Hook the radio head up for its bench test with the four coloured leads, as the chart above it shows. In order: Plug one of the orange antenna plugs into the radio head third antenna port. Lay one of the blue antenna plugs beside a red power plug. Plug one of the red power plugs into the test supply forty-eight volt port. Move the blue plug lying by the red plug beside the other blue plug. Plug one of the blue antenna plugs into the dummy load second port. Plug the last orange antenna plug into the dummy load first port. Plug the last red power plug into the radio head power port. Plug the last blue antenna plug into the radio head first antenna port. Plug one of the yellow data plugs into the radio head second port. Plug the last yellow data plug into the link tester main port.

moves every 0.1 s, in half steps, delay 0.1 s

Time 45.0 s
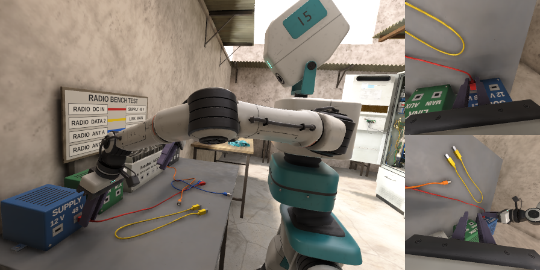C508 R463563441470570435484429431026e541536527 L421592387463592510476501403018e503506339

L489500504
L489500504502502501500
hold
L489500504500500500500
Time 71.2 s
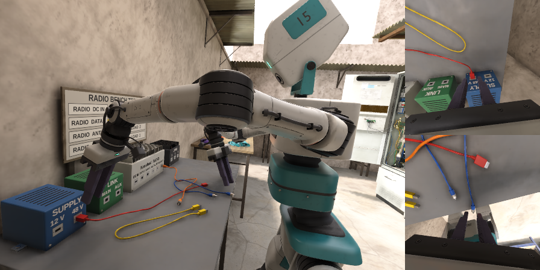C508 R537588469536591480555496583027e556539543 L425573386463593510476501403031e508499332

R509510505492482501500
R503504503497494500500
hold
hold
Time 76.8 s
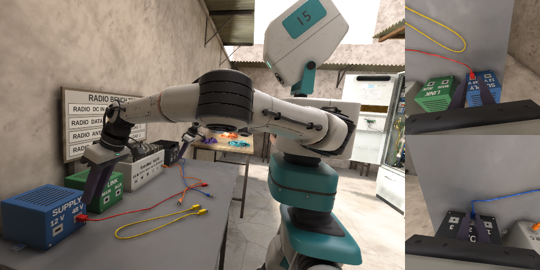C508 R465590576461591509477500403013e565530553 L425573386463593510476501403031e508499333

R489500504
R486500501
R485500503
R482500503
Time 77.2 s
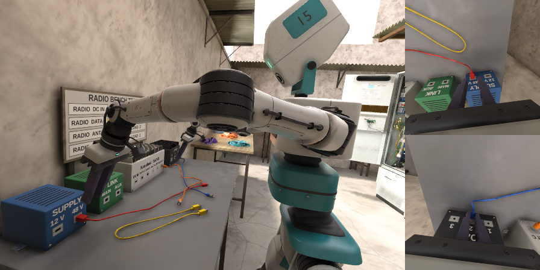C508 R464590576462592509477500403013e562530551 L425572386463592510476501403031e508499333

R479500504
R475500505
R472500506
R475500505
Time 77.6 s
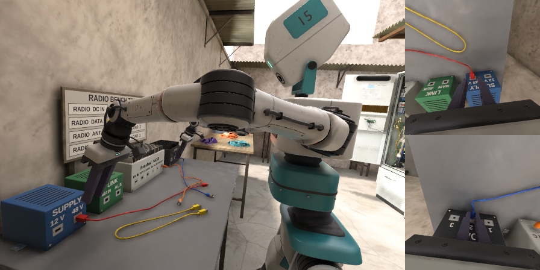C508 R463590576463593509477500403013e559529549 L425572386463592510476501403031e508499333

hold
hold
R485500503
R492500501
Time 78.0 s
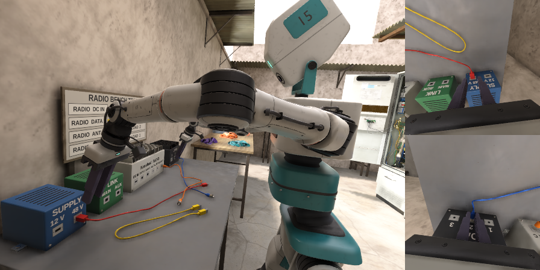C508 R463590576463592509477500403013e560530549 L425572386463592510476501403031e508499333

R496500499
R501500498
hold
hold
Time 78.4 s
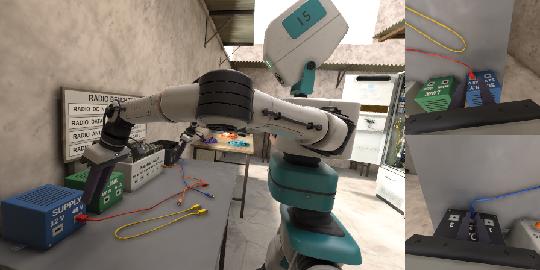C508 R463590576461591510476500403013e562530551 L425573386463593510476501403031e508499333

R504500498500500500500
L499500502
hold
hold
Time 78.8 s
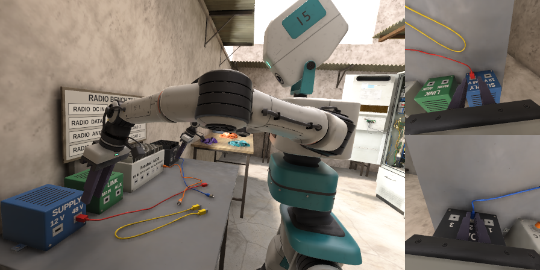C508 R463590576460591510476500403013e563531551 L425573386463593510476501403031e508499333

R500498500500500500500 L501500498
hold
L501500498
hold
R503498500500500500514
hold
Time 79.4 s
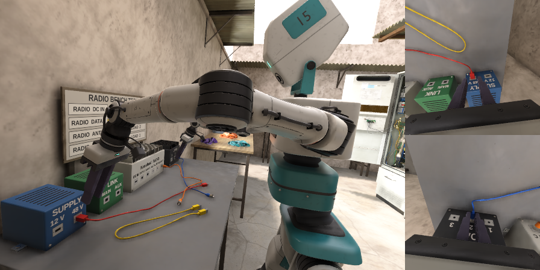C508 R463590576460591510476500403013e563531551 L425573386463593510476501403031e508499333

hold
R500500500
R500500500
R511478496
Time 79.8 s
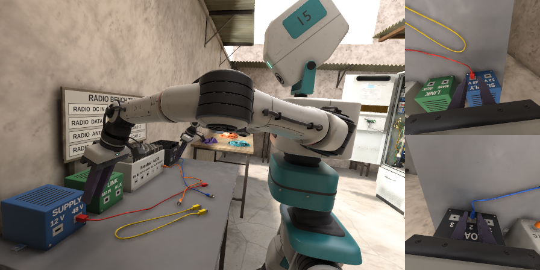C508 R463590576460591510476500403027e563531551 L425573386463592510476501403031e508499333

R524452489
R529446461498500499500
R528458430
R523480408
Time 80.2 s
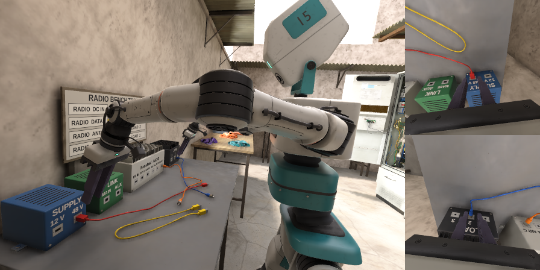C508 R468580570460591510476500403027e570528556 L425572386463592510476501403031e508499333

R517498400
R515508399
R512510396e495506496
R512510396
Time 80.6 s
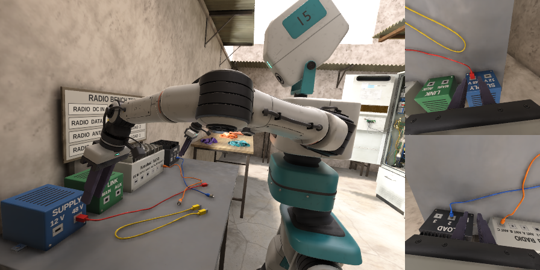C508 R472580548460591510476500403027e571530556 L425573386463593510476501403031e508499333

R511510398
R514510398
R512510399
R511510398
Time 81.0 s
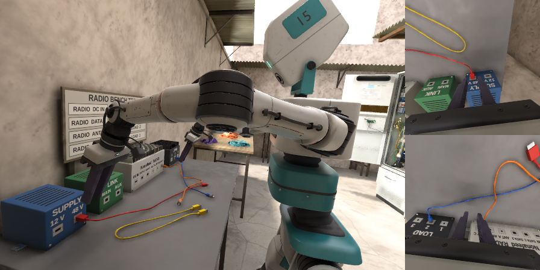C508 R475582525460591510476500403027e566534552 L425573386463593510476501403031e508499333

R511510398
R512508399500492497500
R511508401502484494500e457508465
R511508404503460490500e460496470
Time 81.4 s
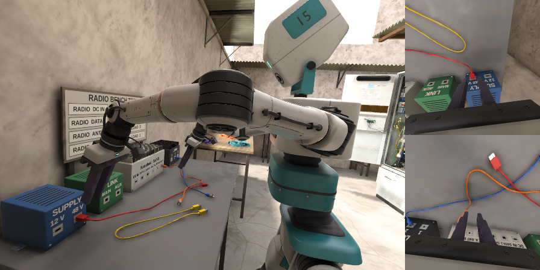C508 R477584503461592509480501402027e557537545 L425573386463593510476501403031e508499333

R510508408503436484500
R511508411501424483500
R510508408499420486500
R510508408496418492500
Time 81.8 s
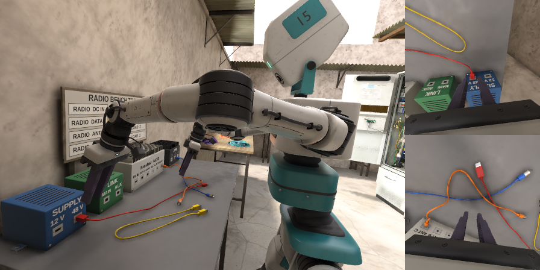C508 R480586482471596494528503404027e549536538 L425573386463593510476501403031e508499333

R509508409494418495500
R511508411491420498500
R512508409490420502500
R512508409487420507500
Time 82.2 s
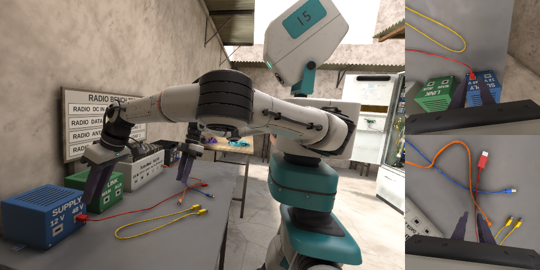C508 R482587462484596475579497439027e543537530 L425573386463593510476501403031e508499333

R511506411484422510500
R506506425485438509500
R506504445489458507500
R504502470493478505500
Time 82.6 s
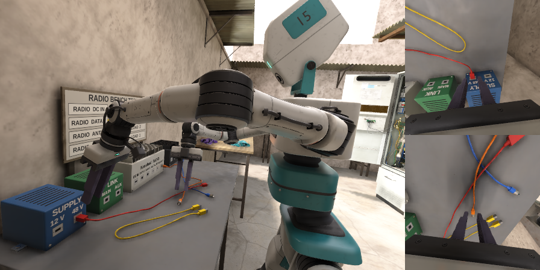C508 R484589444496592460599498487027e539540522 L425573386463593510476501403031e508499333

R502500488
hold
hold
hold
R497526503
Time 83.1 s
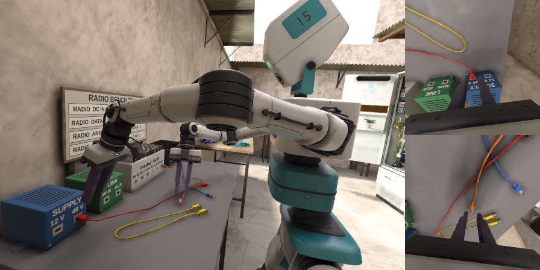C508 R484589441497591458600500493027e539540521 L425573386463593510476501403031e508499333

R493548505
R495546503e506512499
R499532502
R502516501
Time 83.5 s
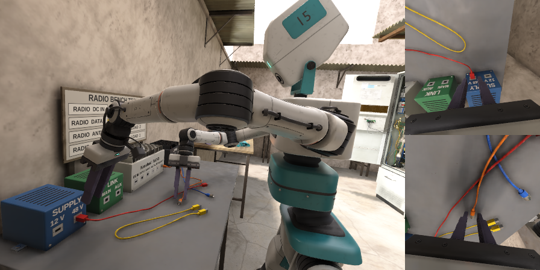C508 R483597442498591458600499493027e540543521 L425573386463593510476501403031e508499333

R500506500
hold
R500500500502500501473
hold
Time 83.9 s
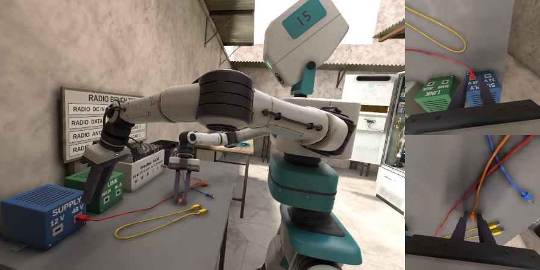C508 R483599442497591458600500493027e540543521 L425573386463593510476501403031e508499333

hold
hold
hold
hold
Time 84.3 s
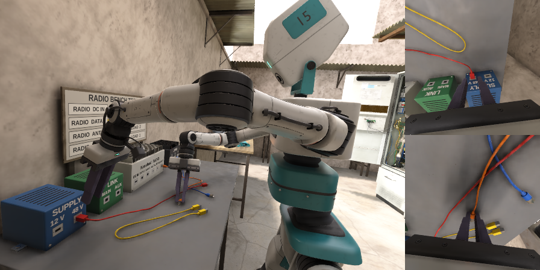C508 R483599442497591458600500493013e540543521 L425573386463593510476501403031e508499333

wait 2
R500470503501506498500
R501440508503512497500
R498436537505522497500
R497448570508532493500
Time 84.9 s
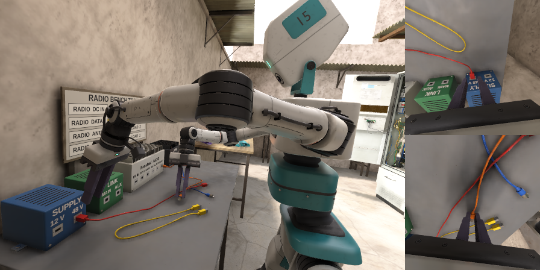C508 R484590444495592460599499486013e540539524 L425573386463592510476501403031e508499333

R496468594508536493500
R496486603508538493500
R495494604508540493500
R494498606509540495500
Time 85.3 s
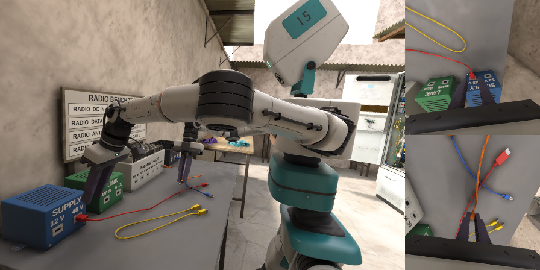C508 R483584465489594468591497458013e547535536 L425573386463593510476501403031e508499333

R492500605508540496500e537484546
R494500603507540498500e539482544
R495498604506540499500
R492498605506540499500
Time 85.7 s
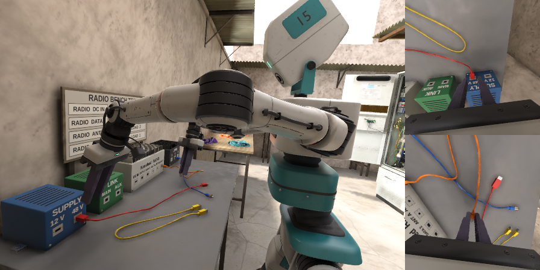C508 R481584488482596478573498432013e556532546 L425573386463592510476501403031e508499333

R491498606504540501500
R492500605503542503500
R492500605503542503500
R492498605503542503500
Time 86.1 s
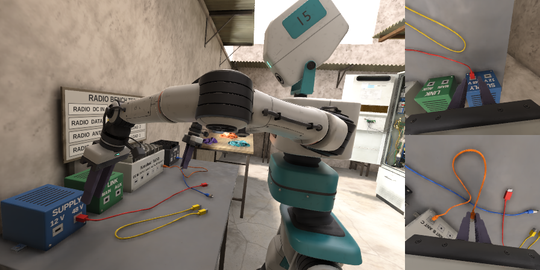C508 R480584512475596487548500412013e564531552 L425573386463593510476501403031e508499333

R491500606502542504500
R490500605502540507500
R490500605501540508500
R490500605501542508500e524488515
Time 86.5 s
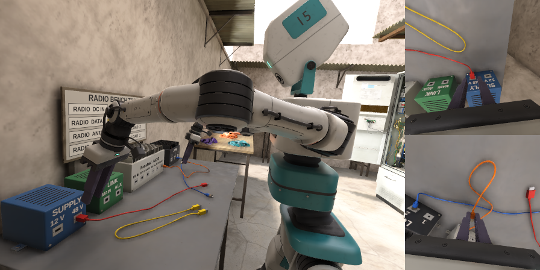C508 R478584535469595497518502402013e571530556 L425573386463593510476501403031e508499333

R485504604500542510500
R477510598500540510500
R462528572498534509500
R446538544500528510500
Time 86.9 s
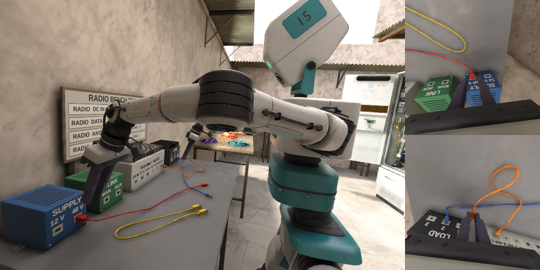C508 R473585558463593506486501401013e572530556 L425573386463592510476501403031e508499333

R454526519501518506500
R471508507
R486500501
hold
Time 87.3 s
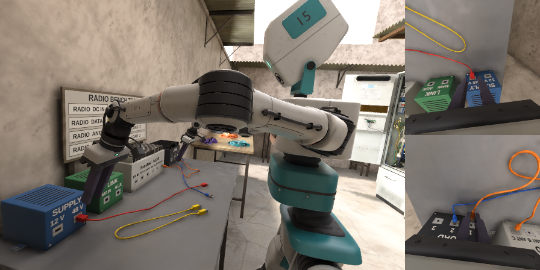C508 R465590562462592510475500403013e566532553 L425573386463593510476501403031e508499333

hold
hold
hold
R493500499
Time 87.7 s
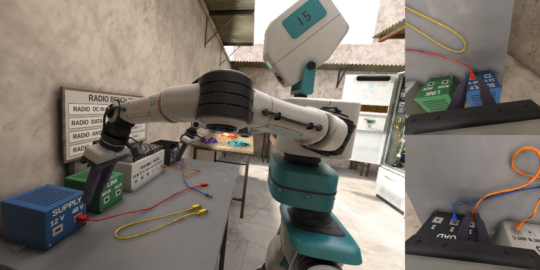C508 R465590562461592510476500403013e566532553 L425573386463593510476501403031e508499333

R486500501
R485500503
R489500504
R490500502
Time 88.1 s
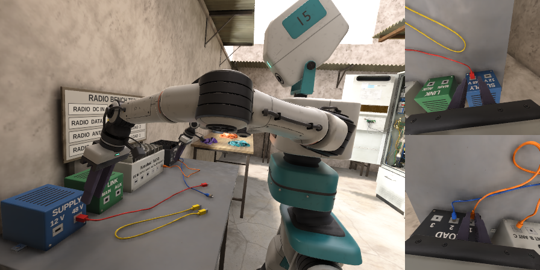C508 R462590562461592510476500403013e563532551 L425573386463593510476501403031e508499333

R489500504
R487500503
R485500503500500503500
R482500503
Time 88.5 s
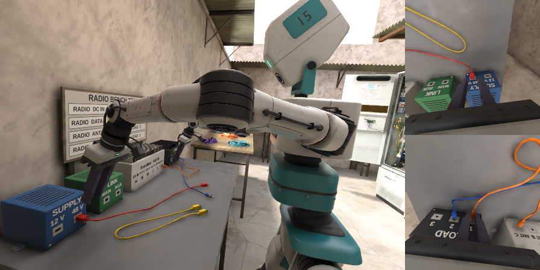C508 R461590563462592510476500403013e561531550 L425572386463592510476501403031e508499333

R479500504
R475500505
R472500506
hold
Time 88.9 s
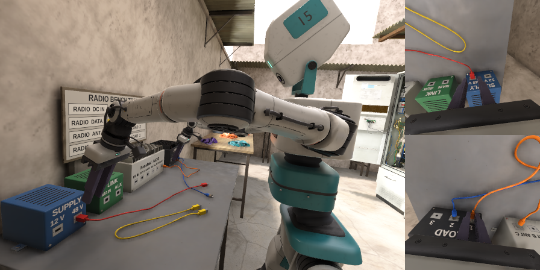C508 R459590563463593509476500403013e558531548 L425572386463592510476501403031e508499333

hold
R485500503
R492500501
R497500500
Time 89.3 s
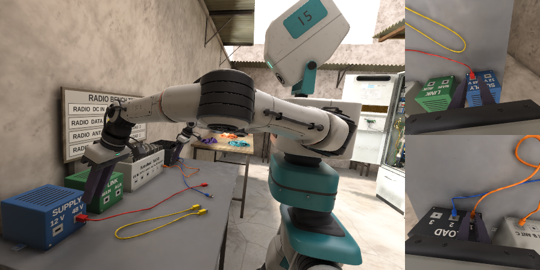C508 R459590563462592510476500403013e559531549 L425572386463592510476501403031e508499333

R501500498
R503500497
hold
hold
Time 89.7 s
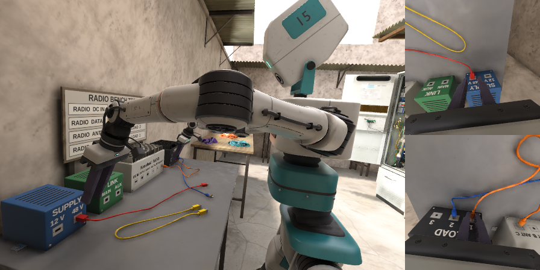C508 R459590563461591510476500403013e561532550 L425573386463593510476501403031e508499333

R501498498498500499514
hold
hold
R503500500
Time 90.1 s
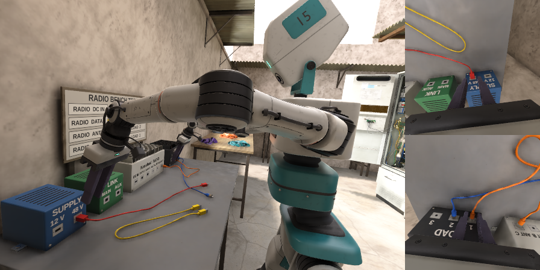C508 R460590563461592510476500403027e561532550 L425573386463593510476501403031e508499333

R503496500 L503500505500502500500
R515468497 L520502526497514497500
R528436494 L540504553492530494500
R532424492 L556506574489544491500
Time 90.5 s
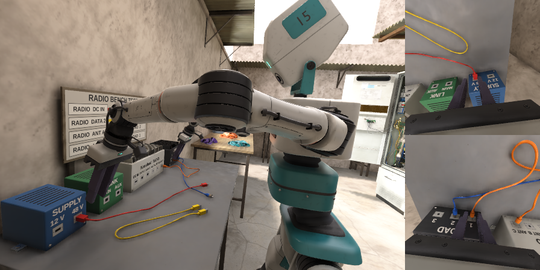C508 R463583562461591510476500403027e564529552 L429573392467594512465499406031e507499334

R530430491e524470522 L565508581488550490500e484490533
R519458495 L566510584488552490500e484490539
R506486499 L567508585490554490500e483494543
L569510587493554489500
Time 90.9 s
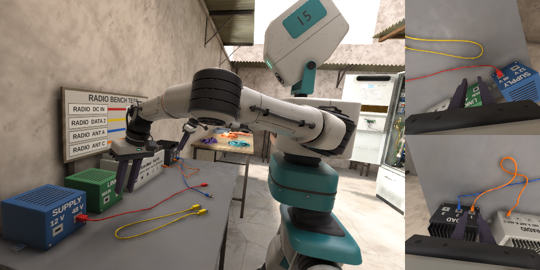C508 R467573561461592510476500403027e567525555 L444575410479597514431495428031e503497342

L567508585495552491500
L567508585496554492500
L566508587499554492500
L566510587499554492500e486510556
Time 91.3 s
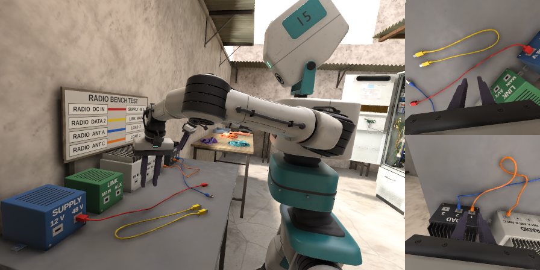C508 R467573561461592510476500403027e567525555 L459577430492598517407499463031e500499353

L567508585501554493500e488508560
L567508585503554493500e491512559
L567508585506552492500e492518561
R500500500 L567510585508552493500e495520560
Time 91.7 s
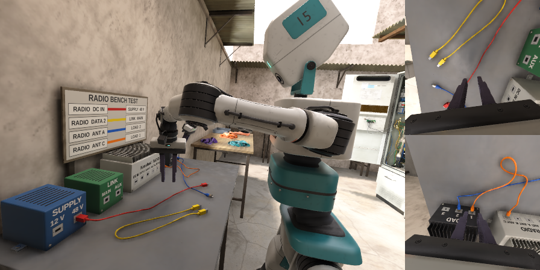C508 R467573561461592510476500403027e567525555 L474579449506598519400505504031e498502367

L567508585509554495500
L567508585509554495500
L564508586512552494500
L564510586515552494500e510528567
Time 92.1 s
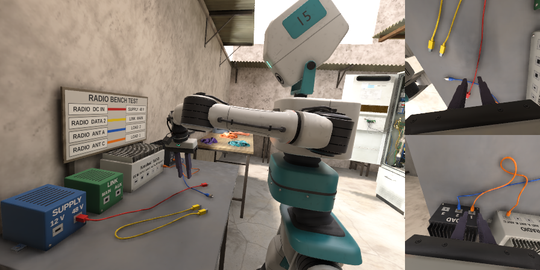C508 R467573561461592510476500403027e567525555 L489581468518596521411507544031e498508382

L566512584517552495500e515526571
L566518584518552497500e520534570
L562526579518548497500e524542569
L546532558514536499500e522536552
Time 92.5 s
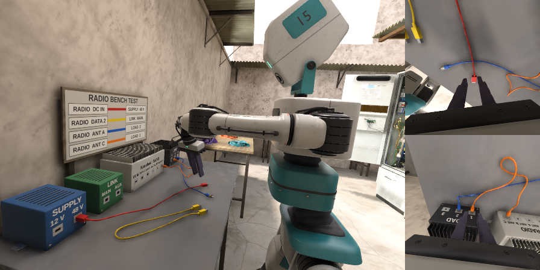C508 R467573561461592510476500403027e567525555 L504585487531592523435503576031e502515399

L527534537511522499500e516528534
L512522517506510499500
hold
hold
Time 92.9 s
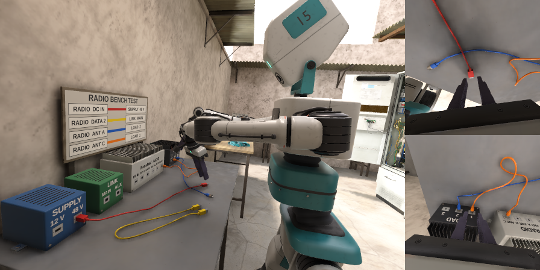C508 R467573561461592510476500403027e567525555 L508590492534591524444500583031e505519404

hold
hold
hold
L498522499
L498546499
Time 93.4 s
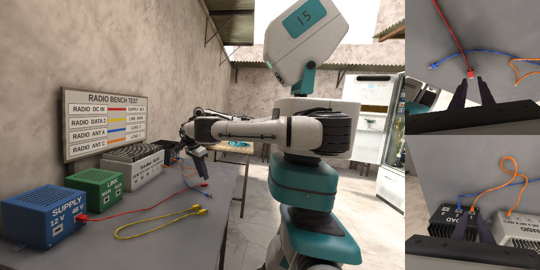C508 R467573561461592510476500403027e567525555 L508590492534591524443499582031e505520403

L501546498
L501530498
L500516497
hold
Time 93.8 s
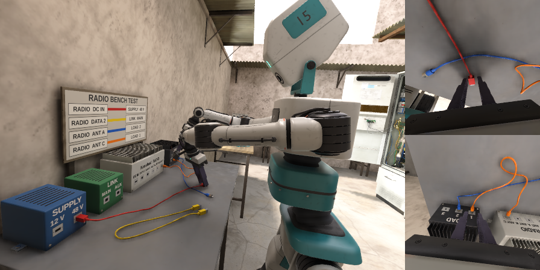C508 R467573561461592510476500403027e567525555 L508598491534591524443500582031e506525404

L499500502
L500498503500500500469
hold
L500500500
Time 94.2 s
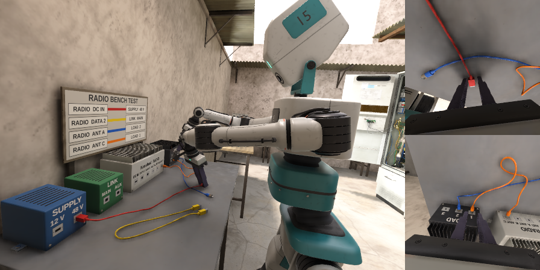C508 R467573561461592510476500403027e567525555 L508599491534591524443500582031e506525404

hold
hold
hold
hold
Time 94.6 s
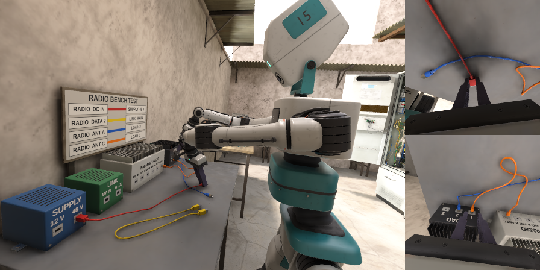C508 R467573561461592510476500403027e567525555 L508599491534591524443499582018e506525404

hold
L500468497497490500500
L493438492490476502500
L466434475482452506500e480436476
L440446459477430507500e481432466
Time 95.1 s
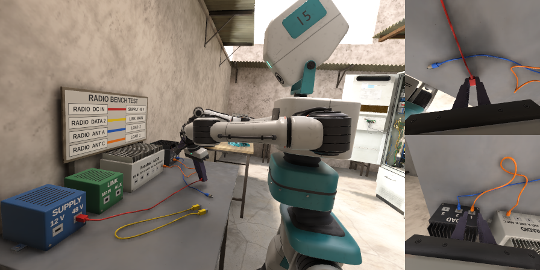C508 R467573561461592510476500403027e567525555 L504589489526594524428503569018e503516400

L424464451478420505500e485444465
L418484449481416508500e490452468
L417494450484416510500
L415496452488416511500
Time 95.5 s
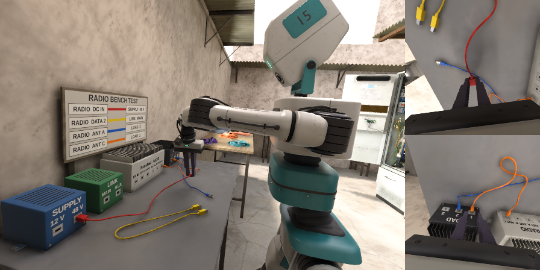C508 R467573561461592509476500403027e567525555 L487583478506598520401504512018e500505392

L417496453496416512500
L416498455500416513500e498470477
L416498458503416513500e501472483
L415500459507416513500e500482487
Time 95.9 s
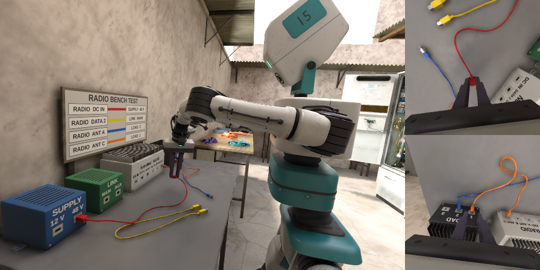C508 R467573561461592510476500403027e567525555 L468583468485598516414495449018e500499387

L413506461512416517500e500488490
L411510467516418518500e501494498
L416526486520426516500
L425538504520436514500
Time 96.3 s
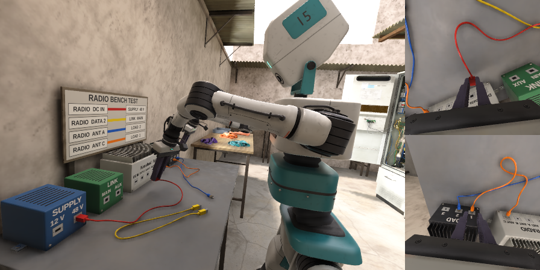C508 R467573561461592510476500403027e567525555 L448586461465593512460496409018e500499387

L447530508511462509500
L468510508505488504500
L486500504502498501500
hold
